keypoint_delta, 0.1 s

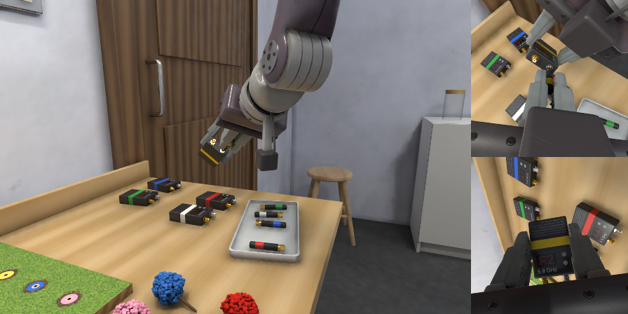R -40 118 613, -66 75 0, 75 65 -10, 44. L -10 90 539, -36 53 77, 92 33 20, 10. Camera 228, 0 22 98, 100 1 0

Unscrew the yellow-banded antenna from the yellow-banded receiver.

R501500501506506497492494499 L500499500512505503487496498
